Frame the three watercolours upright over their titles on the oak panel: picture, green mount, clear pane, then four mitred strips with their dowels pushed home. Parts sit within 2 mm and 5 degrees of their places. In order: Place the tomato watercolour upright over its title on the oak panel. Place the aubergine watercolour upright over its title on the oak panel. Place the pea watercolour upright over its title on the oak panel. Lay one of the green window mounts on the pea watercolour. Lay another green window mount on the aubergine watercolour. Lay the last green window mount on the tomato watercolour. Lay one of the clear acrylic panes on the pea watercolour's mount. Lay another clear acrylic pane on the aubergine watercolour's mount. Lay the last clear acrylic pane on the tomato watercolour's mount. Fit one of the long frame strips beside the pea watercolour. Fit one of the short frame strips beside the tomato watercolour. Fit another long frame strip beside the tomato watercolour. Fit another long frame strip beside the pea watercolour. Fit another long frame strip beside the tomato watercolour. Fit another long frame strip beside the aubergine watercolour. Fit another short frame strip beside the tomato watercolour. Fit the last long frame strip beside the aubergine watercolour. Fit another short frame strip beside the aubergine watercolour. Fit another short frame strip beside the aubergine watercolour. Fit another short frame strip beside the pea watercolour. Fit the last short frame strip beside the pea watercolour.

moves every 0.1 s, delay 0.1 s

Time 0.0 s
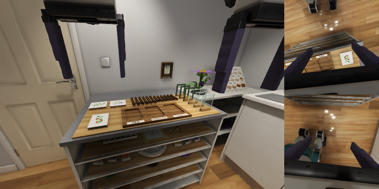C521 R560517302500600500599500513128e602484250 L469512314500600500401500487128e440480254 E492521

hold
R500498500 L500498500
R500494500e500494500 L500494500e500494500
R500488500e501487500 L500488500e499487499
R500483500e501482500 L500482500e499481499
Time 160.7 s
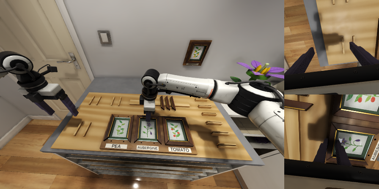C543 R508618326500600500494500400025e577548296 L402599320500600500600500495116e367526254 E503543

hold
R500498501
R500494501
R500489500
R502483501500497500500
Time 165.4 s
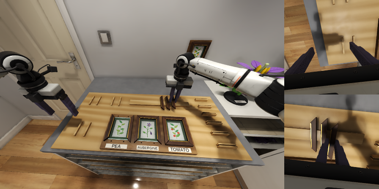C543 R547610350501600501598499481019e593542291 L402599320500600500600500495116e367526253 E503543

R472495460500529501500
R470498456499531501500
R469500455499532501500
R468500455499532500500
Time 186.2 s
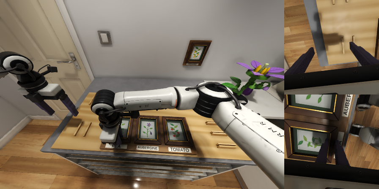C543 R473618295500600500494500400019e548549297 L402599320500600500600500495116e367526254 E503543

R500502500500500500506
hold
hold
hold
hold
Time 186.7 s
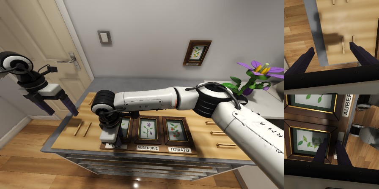C543 R473618295500600500494500400025e548549297 L402599320500600500600500495116e367526253 E503543

R500497500
R500493500
R502485500
R506477501
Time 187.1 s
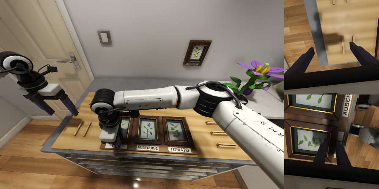C543 R474615295500600500494500400025e549547297 L402599320500600500600500495116e367526253 E503543

R514474503500500500540
R526476504500500500540e524493503
R536478506500500500540e534495502
R543480507499500500540e541493500
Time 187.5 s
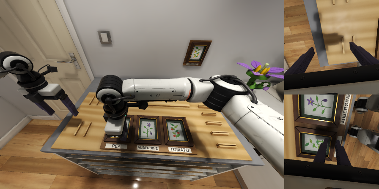C543 R484604297500600501494501400033e559543298 L402600320501600500600499495116e367526253 E503543

R547481508499500499540e544490498
R548482508500500499540
R547481508500500499540
R547481507500500499540
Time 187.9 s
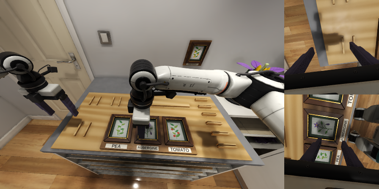C543 R505595300500600501494501400084e579539296 L402599320501600500600499495116e367526253 E503543

R546482507499500499531
R544483507e541481483
R536487506e533480484
R524490504500500500500e519490489
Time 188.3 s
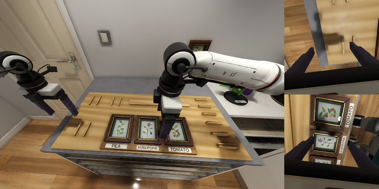C543 R524588303500600500494500400115e597532289 L402599320500600500600500495116e367526253 E503543

R513494502
hold
hold
hold
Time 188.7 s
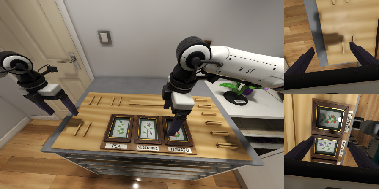C543 R527587304499600500495500400115e600532287 L402599320500600500600500495116e367526253 E503543

hold
hold
hold
hold
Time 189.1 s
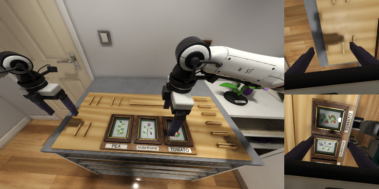C543 R527587304500600500494500400115e599532287 L402599320500600500600500495116e367526254 E503543

hold
hold
hold
hold
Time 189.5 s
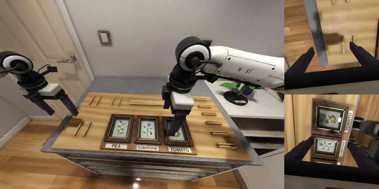C543 R527587304500600500494500400115e599532287 L402599320500600500600500495116e367526254 E503543

done
